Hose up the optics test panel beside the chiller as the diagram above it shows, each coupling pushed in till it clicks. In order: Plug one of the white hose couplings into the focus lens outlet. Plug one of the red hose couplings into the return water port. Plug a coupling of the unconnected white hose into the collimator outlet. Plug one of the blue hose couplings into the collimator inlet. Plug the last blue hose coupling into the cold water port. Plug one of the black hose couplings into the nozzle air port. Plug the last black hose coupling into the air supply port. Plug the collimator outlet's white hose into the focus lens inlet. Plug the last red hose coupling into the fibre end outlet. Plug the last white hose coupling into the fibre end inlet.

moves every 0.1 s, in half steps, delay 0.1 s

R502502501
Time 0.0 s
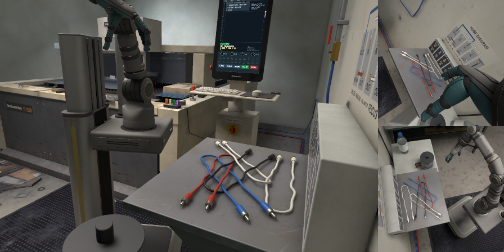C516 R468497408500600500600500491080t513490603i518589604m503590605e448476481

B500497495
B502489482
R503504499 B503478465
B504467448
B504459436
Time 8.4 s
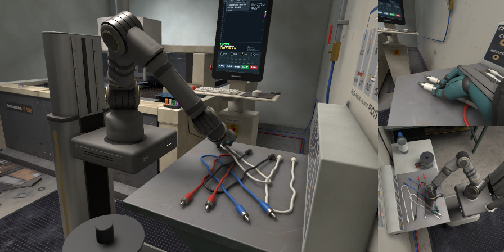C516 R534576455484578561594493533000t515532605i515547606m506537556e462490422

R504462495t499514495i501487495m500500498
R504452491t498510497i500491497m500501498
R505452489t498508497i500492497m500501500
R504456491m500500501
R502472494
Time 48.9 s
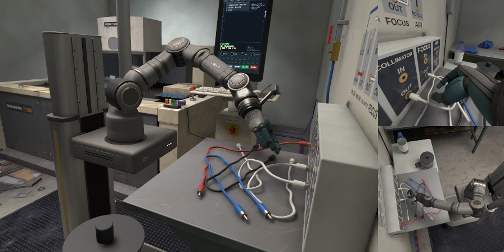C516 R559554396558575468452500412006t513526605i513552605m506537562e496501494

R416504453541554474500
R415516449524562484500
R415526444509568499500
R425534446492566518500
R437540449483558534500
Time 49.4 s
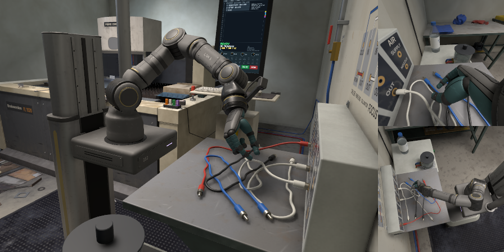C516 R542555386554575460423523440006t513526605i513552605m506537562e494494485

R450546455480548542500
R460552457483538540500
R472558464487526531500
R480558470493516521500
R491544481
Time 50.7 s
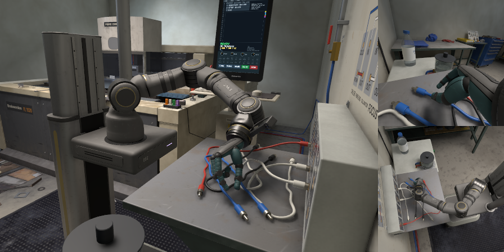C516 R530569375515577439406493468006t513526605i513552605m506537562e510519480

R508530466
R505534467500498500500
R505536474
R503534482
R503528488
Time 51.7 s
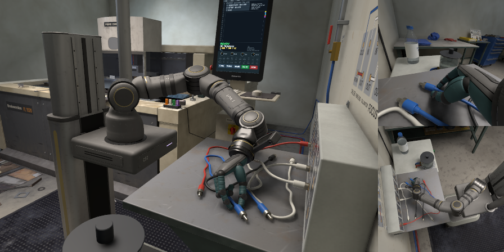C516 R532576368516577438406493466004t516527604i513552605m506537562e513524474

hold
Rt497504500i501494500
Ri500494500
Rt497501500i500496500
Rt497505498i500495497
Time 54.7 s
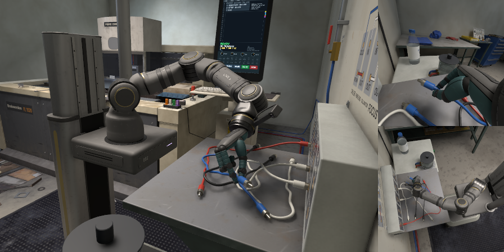C516 R533562373522583448408500462000t514531604i514544606m506538555e509512476

R527480533560470486500
R534480538561464489500
R539480545555458493500
R549480558538448499500
R559480566516442504500t500507498
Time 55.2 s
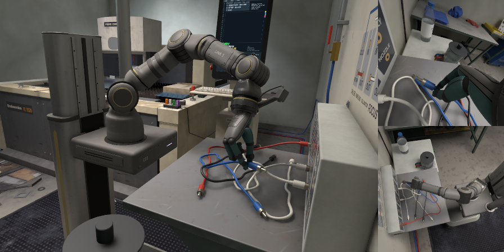C516 R540558382535593491420525446000t514532604i514544606m506538555e500496467

R564484569486444507500t500506498
R564488564465450505500
R562494554450458500500
R560494543445464496500
R563498531449470493500
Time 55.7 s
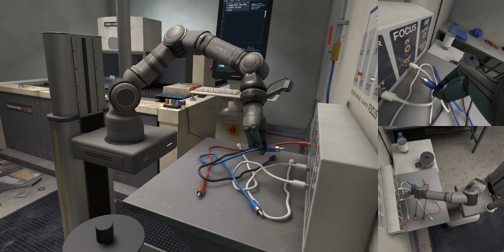C516 R552555395535593490444512418000t514532604i514544606m506538555e496492476

R566498519456476492500
R563500505470484494500
R556500496483492495500
R538502492
hold
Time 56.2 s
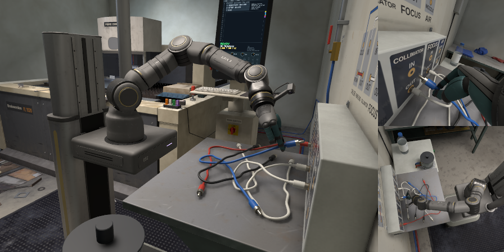C516 R565554398541587472455493411000t514532604i514544606m506538555e499499487

hold
R499502497
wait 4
R499500497
hold
hold
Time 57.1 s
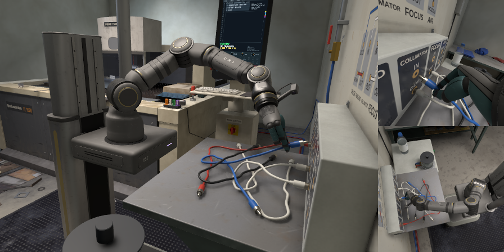C516 R567554397542587472455493411000t514532604i514544606m506538555e500501486

R503508488
R508512482
R511512479
R511508485
R510504491
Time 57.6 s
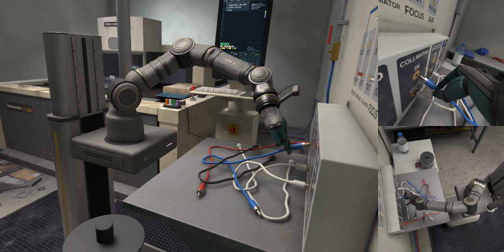C516 R568555395541587472455493411000t514532604i514544606m506538555e501502484

R509502493
R506500496
R502498496
R500494500t500507498i501493497
R502490501t500508498i501491497m500500499
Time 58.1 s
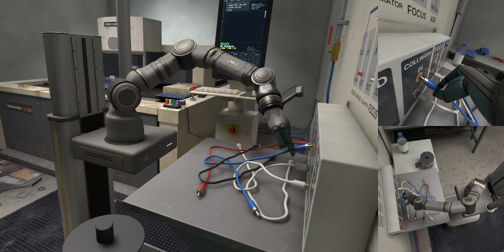C516 R569555394541587472455493411000t513532604i514544606m506538555e502503483

R501488503t501510497i502490496
R503486503t501510496i502489495m500500498
R503484503t502512496i502487495
R506484502t502512496i502487495
hold
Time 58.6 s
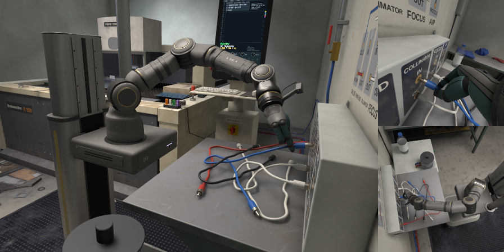C516 R569552395541587472455493411000t512534604i514544605m506538553e501502483

hold
hold
hold
hold
hold
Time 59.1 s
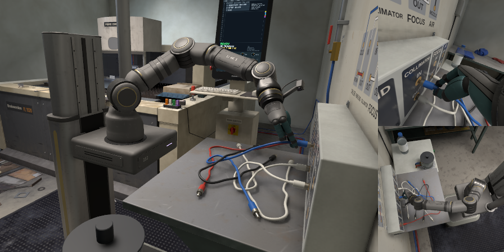C516 R569551395541587472455493411000t514534604i521542606m506538553e501501483

R513504499t501514494i496486493
R522504499t501517493i497483492
R528506497i498482491
R530504495
R529504493
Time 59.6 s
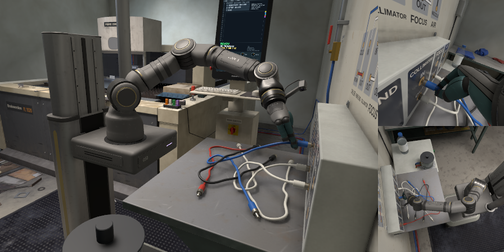C516 R571551395541587472455493411000t509536603i514542605m506538553e502502482

R531504494
R527504494
R526502496
hold
R524502495498496499500
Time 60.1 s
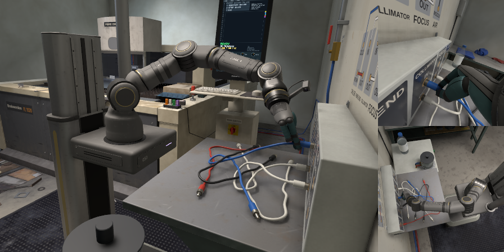C516 R572551394541587472454493411000t508537603i514544605m506538553e504504480

hold
hold
R512502498
R503502499
R497502501
R497502501
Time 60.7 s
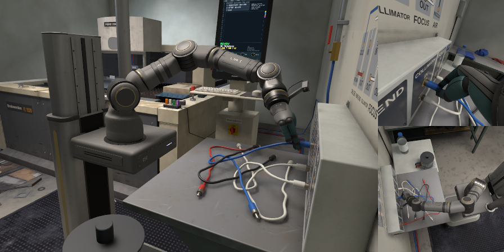C516 R572551394541587472455492411000t508537602i514543605m506538553e504504481

Rt506508497i502488494m500500502
Rt505497500i500500498m500500505
R500500500t504490502i499508500m500498507
Rt504489502i499510501m500499505
Ri499509501
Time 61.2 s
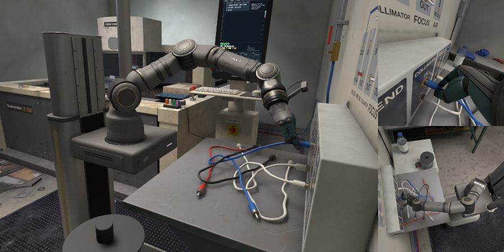C516 R572551394541587472456492411000t512532604i514547605m506536559e503503482

Rt500496500m500500502
Ri500501500
Rm500500502
Ri500499500
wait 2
R490482504
R475462509500502500500
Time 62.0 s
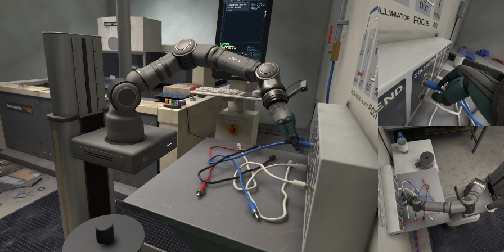C516 R572551394541587472456492411006t513526604i513553605m506536562e503503482

R451446507503512499500
R431446499506526496500
R421468482509544493500
R421494471510558491500
R428518460511566489500
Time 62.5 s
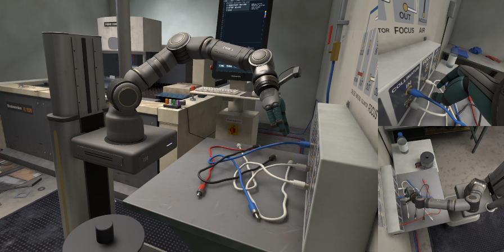C516 R562542395540586469446495416006t513526604i513553605m506536562e498497484

R433532458512570488500
R438542456511572485500
R441552455509572484500
R446562453506570485500
R449568452504566484500
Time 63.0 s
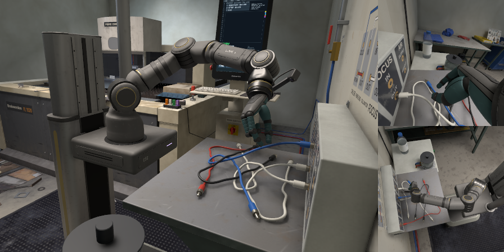C516 R548548386530586459413507451006t513526604i513553605m506536562e503502478

R455574453504558486500
R462578458501550487500
R474574465501534492500
R485566474500520496500
R492544483
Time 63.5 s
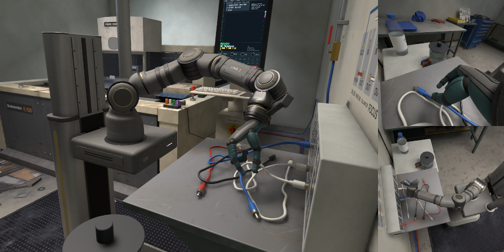C516 R539562377520584450402517489006t513526604i513553605m506536562e509511468

hold
hold
hold
hold
R502512490
R504522480
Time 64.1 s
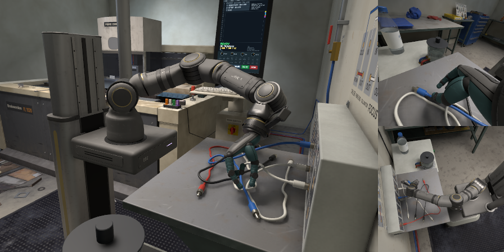C516 R538567375519584449402517493006t513526604i513553605m506536562e510514466

R505534474
R504538476
R502538481
R501534487
R501526494
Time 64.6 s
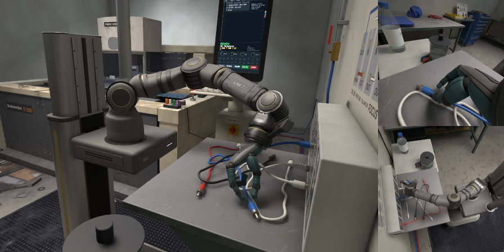C516 R539573371518584449402517493006t513526604i513553605m506536562e511517462

R502520496
hold
hold
hold
Rt500504500i500496500
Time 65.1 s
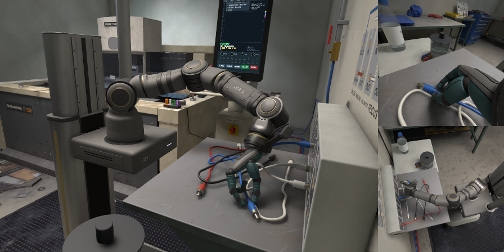C516 R539575371518584449402517493006t513526604i513552605m506536562e512519461

hold
Ri500496500
R499508497t500504500i501496500
Ri500496500
Rt499500500i500496500
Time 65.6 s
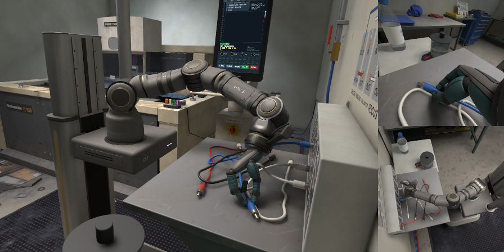C516 R540575371519584449402517492001t513528604i514547605m506536562e512519461

Rt499502500i500498500
Rt500508498i501494498m500500499
R500508496502500501500t501513496i502489495m500500497
Rt501516495i503487494
Rm500500497
